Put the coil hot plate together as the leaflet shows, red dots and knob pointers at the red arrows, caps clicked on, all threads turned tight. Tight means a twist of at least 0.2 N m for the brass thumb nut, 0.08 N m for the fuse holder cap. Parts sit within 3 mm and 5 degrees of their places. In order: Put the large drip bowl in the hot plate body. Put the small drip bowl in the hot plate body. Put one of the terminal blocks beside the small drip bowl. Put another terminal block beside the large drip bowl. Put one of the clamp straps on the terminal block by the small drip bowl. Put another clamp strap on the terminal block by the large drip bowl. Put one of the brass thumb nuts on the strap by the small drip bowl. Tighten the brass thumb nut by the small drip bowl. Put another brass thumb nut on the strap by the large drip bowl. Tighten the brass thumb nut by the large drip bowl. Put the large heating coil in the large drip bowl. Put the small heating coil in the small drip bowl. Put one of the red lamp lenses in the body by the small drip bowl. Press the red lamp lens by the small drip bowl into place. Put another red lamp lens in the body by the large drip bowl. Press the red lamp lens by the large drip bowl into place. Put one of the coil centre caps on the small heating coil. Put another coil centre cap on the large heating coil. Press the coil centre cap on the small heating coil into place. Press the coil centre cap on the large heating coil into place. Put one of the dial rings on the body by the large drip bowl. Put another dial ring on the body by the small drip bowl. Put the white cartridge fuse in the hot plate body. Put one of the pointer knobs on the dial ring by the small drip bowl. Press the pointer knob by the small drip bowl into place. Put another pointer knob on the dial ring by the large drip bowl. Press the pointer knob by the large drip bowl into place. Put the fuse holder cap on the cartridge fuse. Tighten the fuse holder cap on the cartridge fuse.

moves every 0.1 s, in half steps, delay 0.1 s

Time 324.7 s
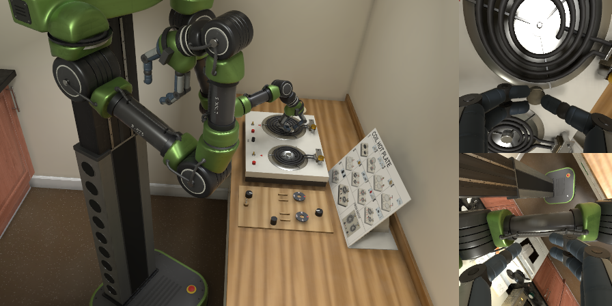C538 R467613450460588524575547453040t500471645i512528646m488528646e494657434 L589768645505600499598495521014t500515629i512485630m488486630e500710589

L477520594502482498500
L485526560
L490520530
L494512510502498500500t500496498m500502500
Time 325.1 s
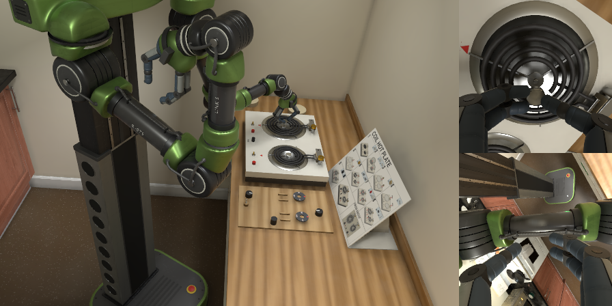C538 R467613450460588524575547453040t500471645i512528646m488528646e494657434 L585771663506600500595495532014t500515629i512485630m488486630e503708597

hold
hold
L498498500
hold
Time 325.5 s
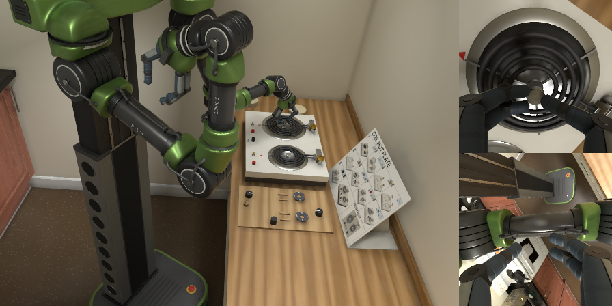C538 R467613450460588524575547453040t500471645i512528646m488528646e494657434 L585772664506600501594494532014t500515629i512484631m488485631e504707598

L498500500
L498506500
L498512498
L498514498
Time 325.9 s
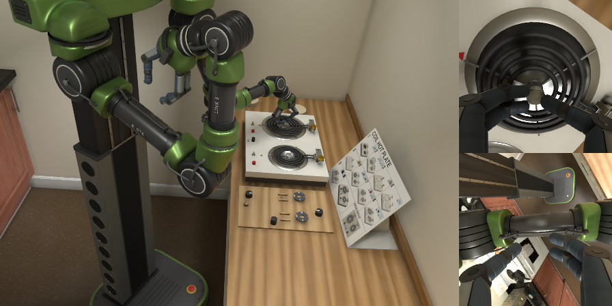C538 R467613450460588524575547453040t500471645i512528646m488528646e494657434 L585773664506600501594494532014t500515629i512484631m488485631e504707598

L498512498
L498510500
L498506500
L498504500
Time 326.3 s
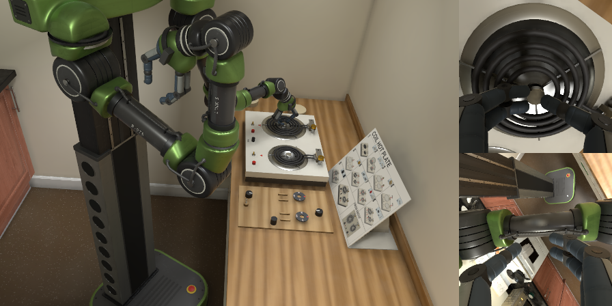C538 R467613450460588524575547453040t500471645i512528646m488528646e494657434 L585776664506600501594494532014t500515629i512484631m488485631e504707598

L496502500
L496502500
hold
L498502500
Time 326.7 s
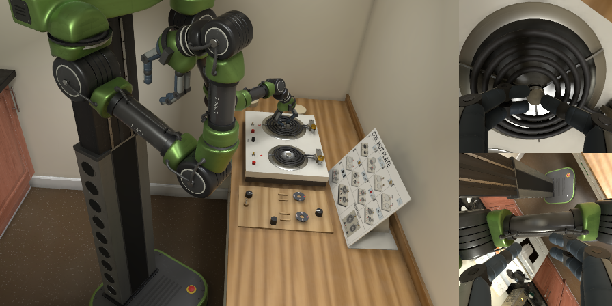C538 R467613450460588524575547453040t500471645i512528646m488528646e494657434 L585776664506600501594494532014t500515629i512484631m488485631e504707598

hold
hold
Lm500503498
hold
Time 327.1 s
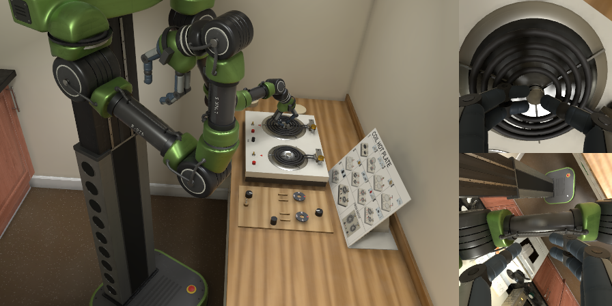C538 R467613450460588524575547453040t500471645i512528646m488528646e494657434 L585776664506600501594494532014t500515629i512484631m488485631e504707598

hold
hold
L500498500
hold
L502498500
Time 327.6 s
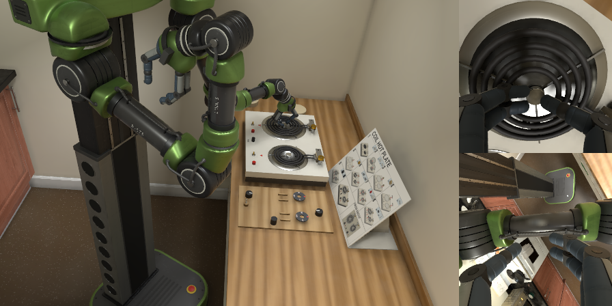C538 R467613450460588524575547453040t500471645i512528646m488528646e494657434 L585776664506600501594494532014t500515629i512484631m488485631e505707598

hold
L500498500
hold
hold
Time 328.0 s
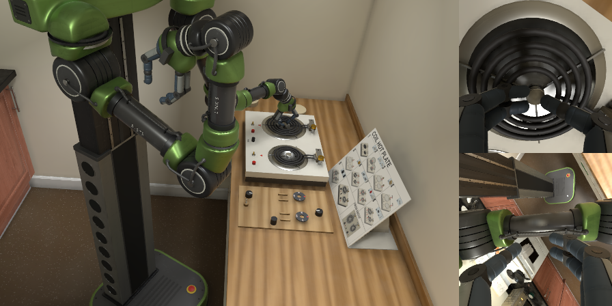C538 R467613450460588524575547453040t500471645i512528646m488528646e494657434 L586776664506600501594494532014t500515629i512484631m488485631e505707599

Lt500498499i500502499m500502499
Lt500500501i500501500m500501500
Lt500502500i500498500m500498500
Lt500503500i500497500m500497500
Lt500505500i500495500m500495500
Lt500505500m500495500
hold
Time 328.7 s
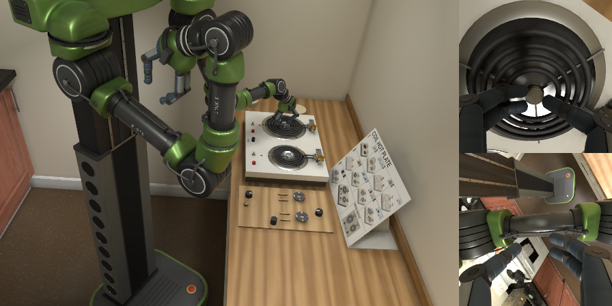C538 R467613450460588524575547453040t500471645i512528646m488528646e494657434 L586777664506600501594494532021t500519629i512481631m488481631e505707599

hold
L496494500t500501501
L496490500
L498484500
